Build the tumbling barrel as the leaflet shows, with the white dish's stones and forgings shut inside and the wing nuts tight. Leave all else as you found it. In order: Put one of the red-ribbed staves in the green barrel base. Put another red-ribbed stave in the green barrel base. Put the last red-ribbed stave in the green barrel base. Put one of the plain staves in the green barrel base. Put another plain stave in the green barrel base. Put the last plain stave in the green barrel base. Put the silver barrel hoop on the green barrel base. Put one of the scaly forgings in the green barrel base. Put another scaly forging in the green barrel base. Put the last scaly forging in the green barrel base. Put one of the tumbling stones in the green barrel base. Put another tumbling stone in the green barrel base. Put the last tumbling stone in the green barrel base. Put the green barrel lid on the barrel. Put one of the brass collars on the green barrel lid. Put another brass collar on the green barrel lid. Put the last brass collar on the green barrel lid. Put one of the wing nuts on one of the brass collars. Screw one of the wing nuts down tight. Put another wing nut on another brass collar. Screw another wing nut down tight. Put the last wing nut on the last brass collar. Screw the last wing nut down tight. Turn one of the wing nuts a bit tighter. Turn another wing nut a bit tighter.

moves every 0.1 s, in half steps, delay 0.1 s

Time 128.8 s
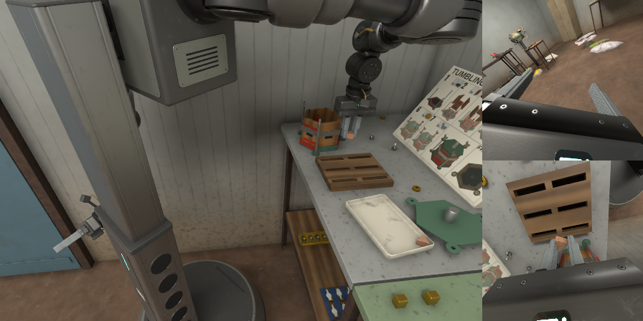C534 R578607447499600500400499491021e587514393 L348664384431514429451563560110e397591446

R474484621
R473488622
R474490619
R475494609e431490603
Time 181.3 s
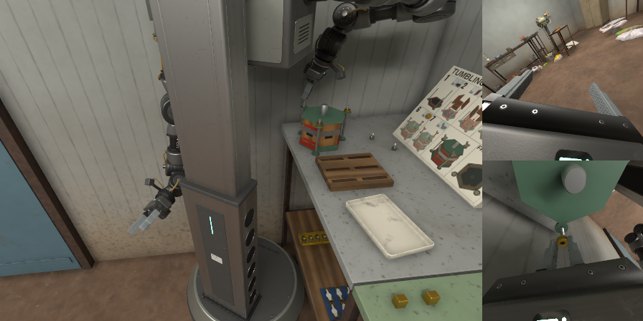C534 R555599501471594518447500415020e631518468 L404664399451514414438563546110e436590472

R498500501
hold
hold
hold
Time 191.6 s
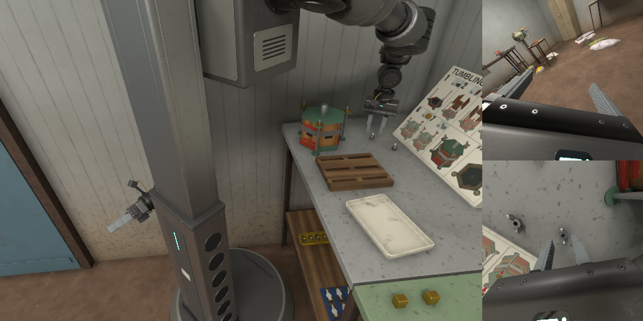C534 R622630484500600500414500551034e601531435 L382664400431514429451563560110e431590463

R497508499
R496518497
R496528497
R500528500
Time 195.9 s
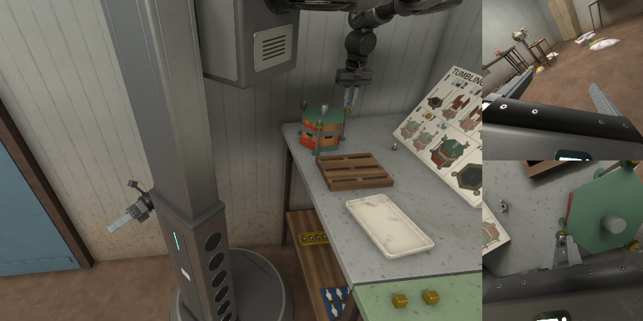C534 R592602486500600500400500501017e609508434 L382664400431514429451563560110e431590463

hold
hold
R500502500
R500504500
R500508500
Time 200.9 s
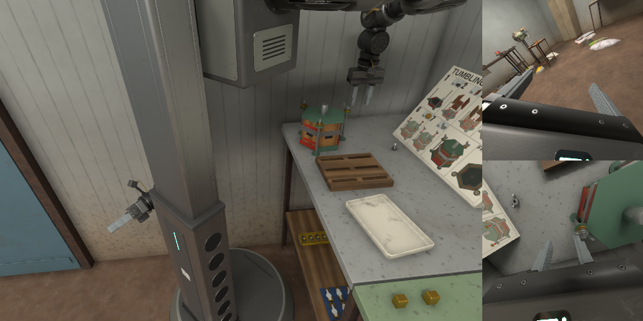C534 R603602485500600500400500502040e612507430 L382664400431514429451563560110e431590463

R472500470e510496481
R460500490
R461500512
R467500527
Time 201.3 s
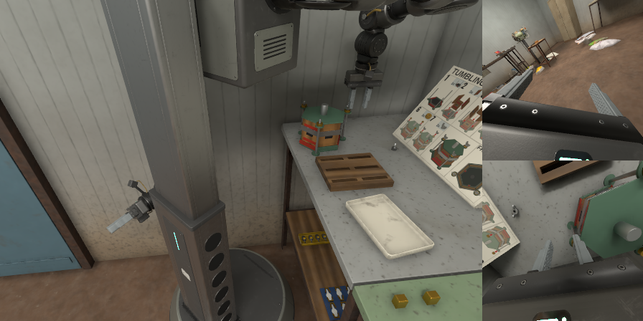C534 R597602481500600500400500502039e612507429 L382664400431514429451563560110e431590463

R481498540
R492498543
R511498542
R527500533
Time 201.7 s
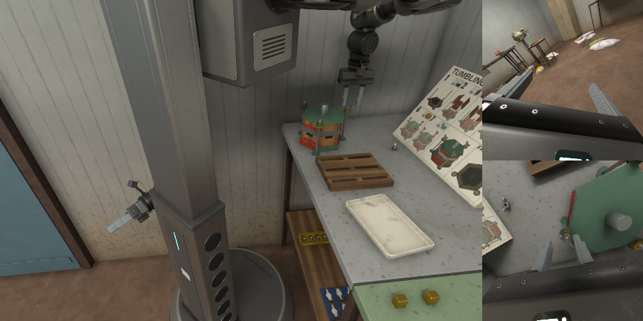C534 R595602488500600500400500501040e609508434 L381664400431514429451563560110e431590463

R540502515
R543500495
R536500474
R519500460
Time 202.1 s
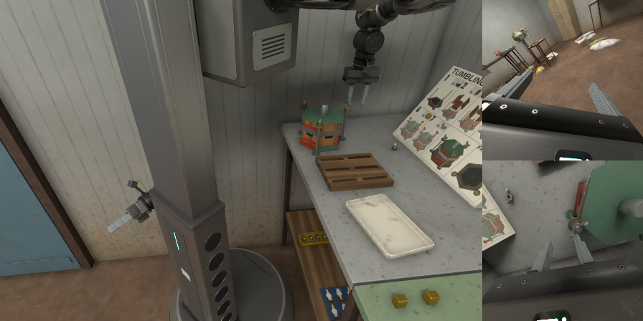C534 R602602489500600500400500501040e609507435 L381664400431514429451563560110e431590463

R502502453
R493502454
R476500465e514496479
R462500484
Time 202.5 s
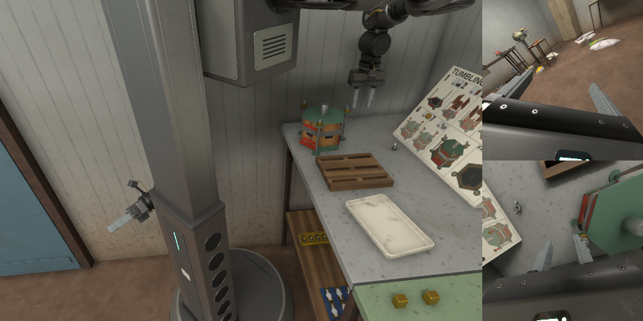C534 R601602481500600500400500502039e613507428 L382664400431514429451563560110e431590463

R459500509
R464500522
R476500520
hold
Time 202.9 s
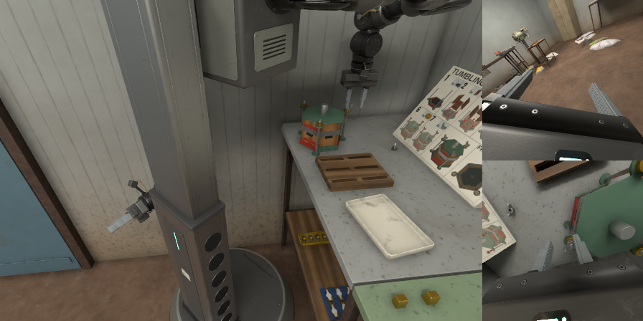C534 R595602483500600500400500501039e611508431 L382664401431514429451563560110e431590463

hold
hold
hold
R500488500
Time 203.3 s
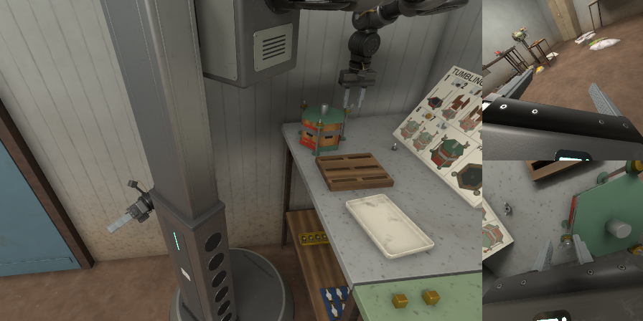C534 R595602484500600500400500501040e611508431 L382664400431514429451563560110e431590463

R503478496
R512470484
R522472470500500500494
R537488455500502500500
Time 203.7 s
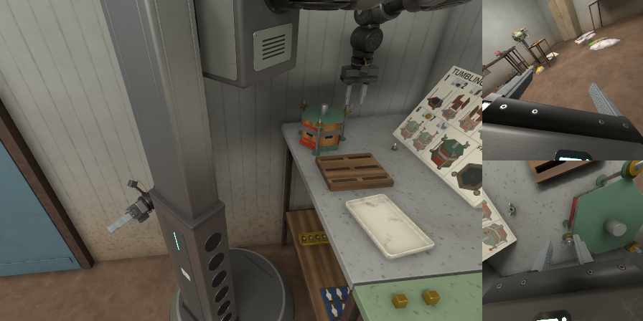C534 R597597481500600500400500501040e613504428 L381664400431514429451563560110e431590463

R551512443500504500500
R562542442500510500500e526518443
R567562448500516500500e519528451
R570574457500522500500
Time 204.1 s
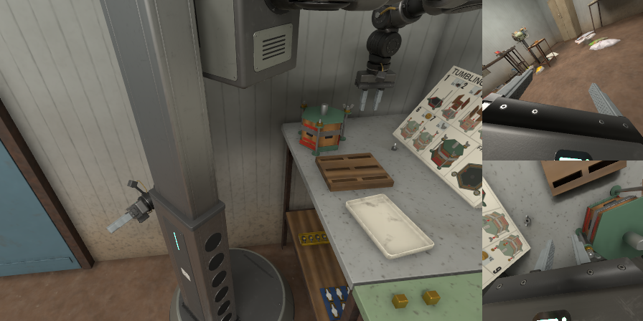C534 R607602471500600500400500506034e618506419 L382664400431514429451563560110e431590463

R575576466500526500500
R581578477500530500500
R578576485500530500500
R571570493500528500500
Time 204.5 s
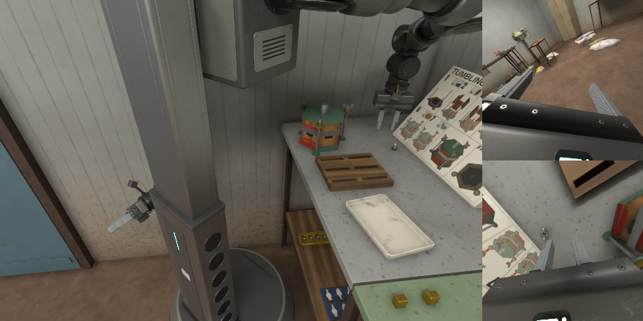C534 R622618464499600500403499525034e619515413 L382664400431514429451563560110e431590463

R561560499502522499500
R545544503501516497500
R527528504501510497500
R513512502
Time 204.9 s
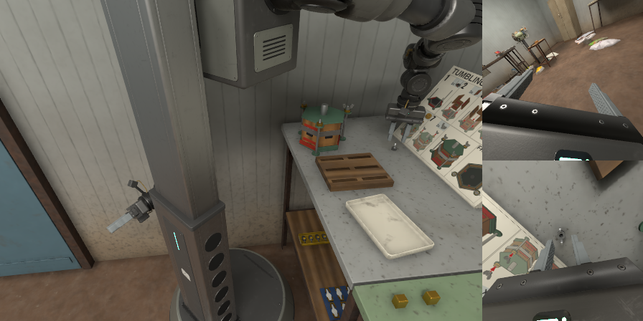C534 R634629464500600500408500539034e614525418 L382664400431514429451563560110e431590463

hold
R500500500
hold
hold
hold
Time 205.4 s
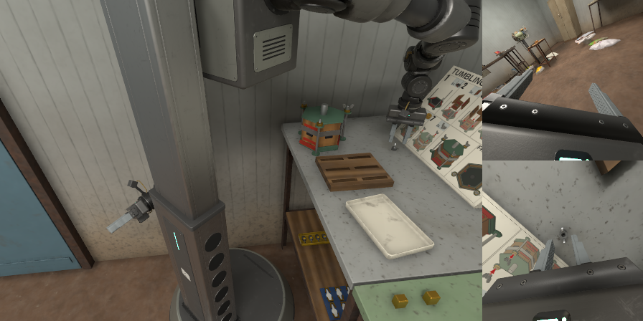C534 R635630464500600500408500540034e614525418 L382664400431514429451563560110e431590463

R496508497
R493518495
R493526495
R497528499
R500524500
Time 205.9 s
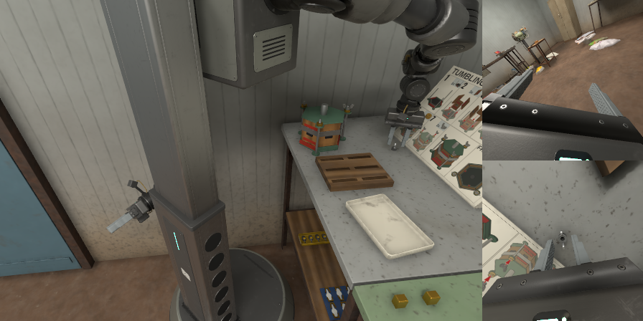C534 R633634463500600500408500540034e612528418 L382664400431514429451563560110e431590463

R500520500500500500466
R498514501
hold
hold
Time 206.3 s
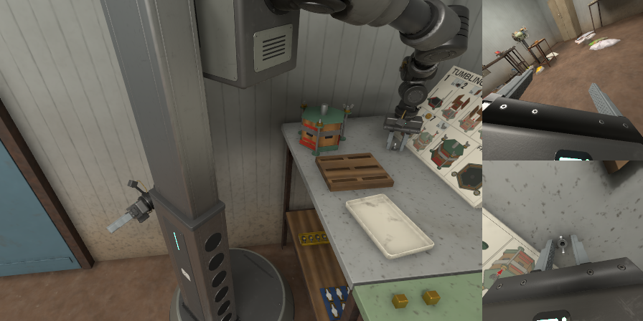C534 R633637463500600500408500540025e611531419 L382664400431514429451563560110e431590463

R502498499
hold
hold
hold
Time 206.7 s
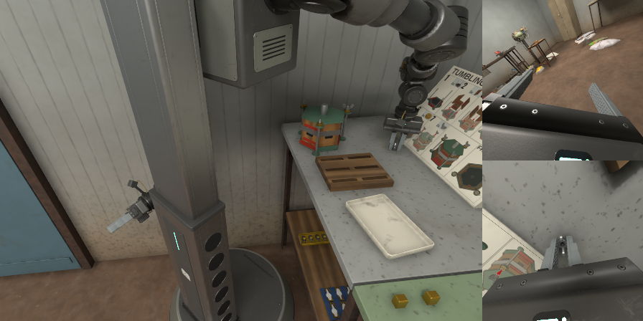C534 R634637463500600500408500540017e611531419 L382664400431514429451563560110e431590463

R493490499500496500500
R482480496500488500500
R462462493500472500500e528460476
R441450491498458501500
R417438490498440501500
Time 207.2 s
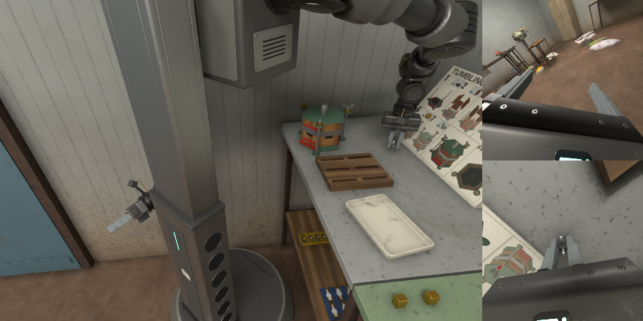C534 R630634463500600500405500531017e614527416 L382664400431514429451563560110e431590463

R400434493499428503500
R393430496501420502500
R391430505500416500500e505444518
R394430514498412501500e496442539
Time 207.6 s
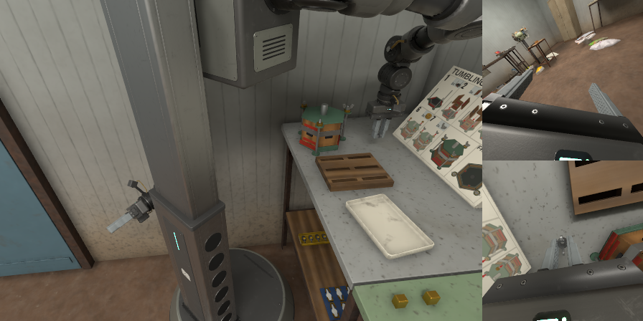C534 R609619461500600501403500477017e619513413 L382664400431514429451563560110e431590463

R395430525498410501500e487442555
R398430535498410501500
R399432544498406501500
R403440552498406501500
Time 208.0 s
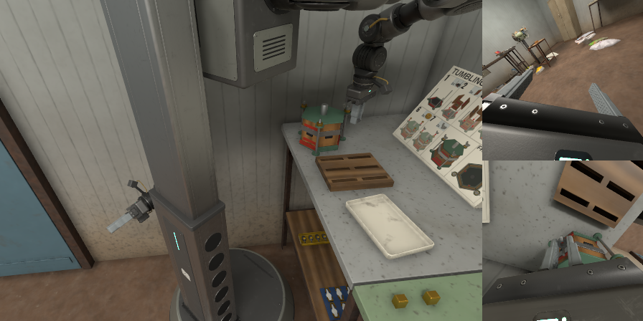C534 R588604467500600501435500424017e615502425 L382664400431514429451563560110e431590463

R407450564500406500500
R414468576500406500500e434466593
R415482587500404500500e423474597
R424498591500410500500e417486590
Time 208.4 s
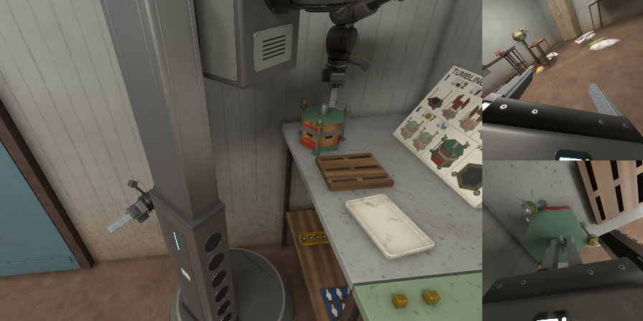C534 R569596481500600500498500400017e602495444 L382664400431514429451563560110e431590463

R433506591500416500500
R449514578503432501500
R464516560503448501500
R481516536503470501500
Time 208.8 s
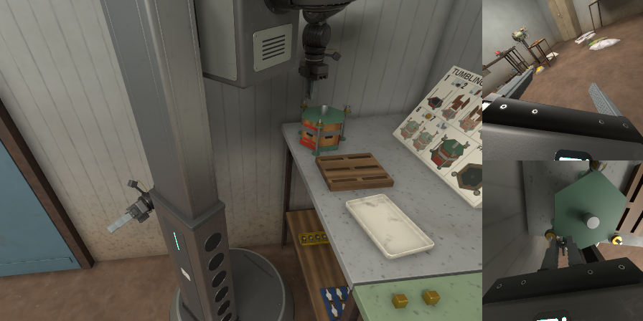C534 R558597496500600499546499411017e590495456 L381664401431514429451563560110e431590463

R491514516500486500500
R498508505
hold
hold
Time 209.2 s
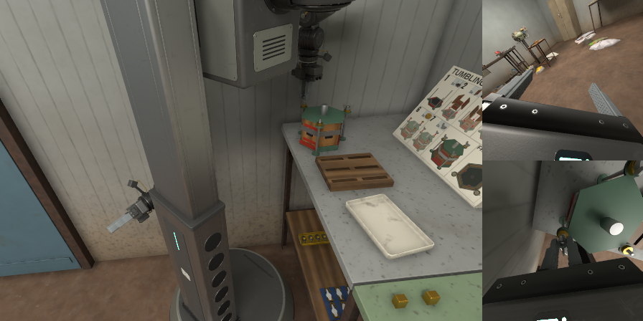C534 R555599501500600500558500419017e585497460 L382664400431514429451563560110e431590463

hold
hold
R502504499
R502508499
R502510499
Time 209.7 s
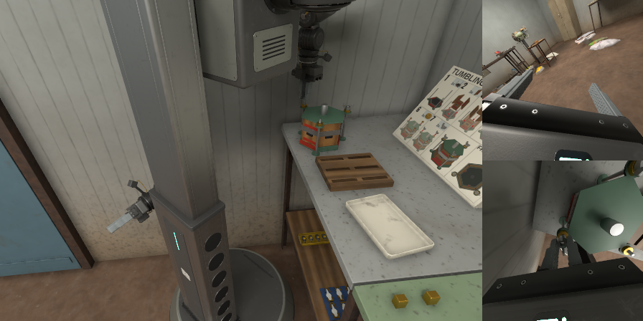C534 R555600501500600500558500419017e585497459 L382664400431514429451563560110e431590463

R500510500
R500510500
R499510498
hold
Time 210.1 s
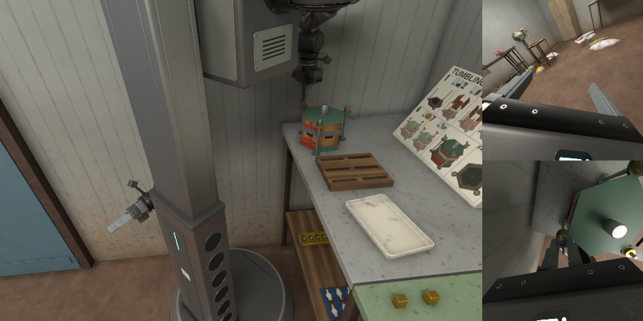C534 R555602501500600500558500419017e584499460 L381664400431514429451563560110e431590463

hold
hold
hold
R500502500
R500504500
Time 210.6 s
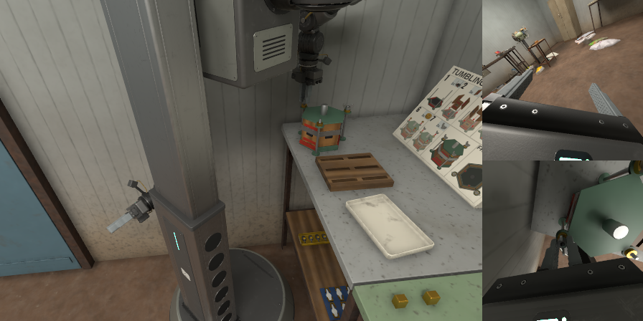C534 R555603501500600500558500419017e584499460 L382664400431514429451563560110e431590463

R500508500
R500508500500498500523
hold
hold
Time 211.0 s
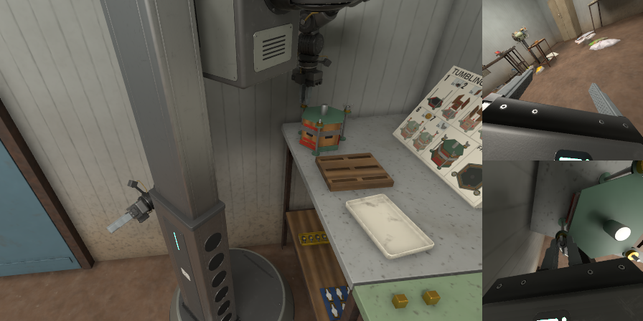C534 R555604501500600500559500419028e584500460 L382664400431514429451563560110e431590463

hold
R504498500
R520492503
R538486502
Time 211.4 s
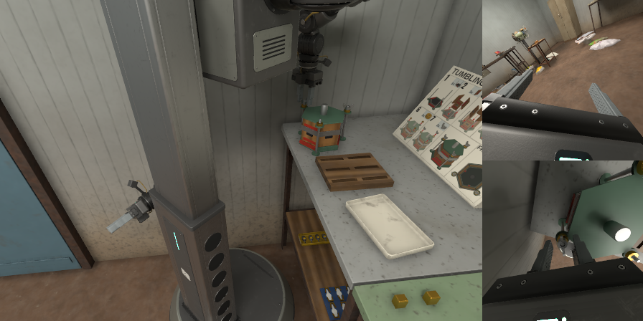C534 R556603501500600500559500419040e585500459 L381664400431514429451563560110e431590463

R544486490
R539486475
R519490464
R502496458
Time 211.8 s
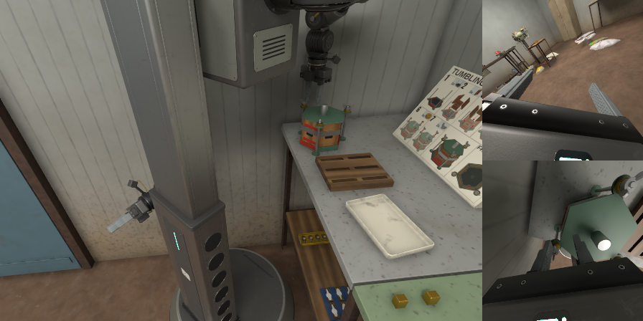C534 R564601498500600500559500419040e591497455 L382664401431514429451563560110e431590463

R483500461e511494492
R472500470500500500500e502494499
R462500480
R455500493
